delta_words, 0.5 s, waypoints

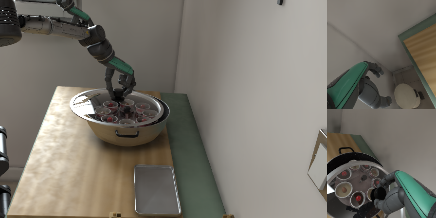R -100 535 1260, -1 100 -1, 87 2 49, 27, tips 15 25 125, 24 67 126, 5 68 125, -10 43 56, -22 42 51. L -324 530 1862, 0 100 0, -94 0 -35, 62, tips 15 -8 125, 24 -86 126, 7 -85 125, -10 -41 66, -21 -39 59. Base. Camera 744, 4 42 91, 100 -9 0

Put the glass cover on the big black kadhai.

R right 29 down 10 away 79 tipright 1 close 15t502529490i498482495m501487495r500500500l501499501 L left 1 tipaway 0 close 1t500500500i500500500m500501500r500500499l500500500 B500500500
